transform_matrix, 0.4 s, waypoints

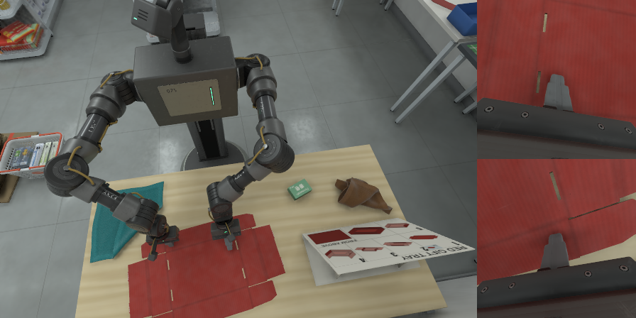R 598 -181 17, 18 1 -98, 0 -100 -1, 0. L 647 56 19, 57 2 -82, 1 -100 -2, 0. Base. Camera 756 98 995, -45 5 -89, 15 99 -2
right matrix: 0.983 0.001 0.184 0.598 -0.002 -1.000 0.014 -0.181 0.184 -0.014 -0.983 0.017; gripper: 0.000
left matrix: 0.822 0.012 0.569 0.647 -0.001 -1.000 0.023 0.056 0.569 -0.019 -0.822 0.019; gripper: 0.000
base: 0.000 0.000 0.000

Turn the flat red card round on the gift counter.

right matrix: 0.981 0.001 0.196 0.604 -0.002 -1.000 0.014 -0.183 0.196 -0.014 -0.981 0.012
left matrix: 0.843 0.011 0.537 0.616 -0.002 -1.000 0.025 0.061 0.537 -0.022 -0.843 0.015
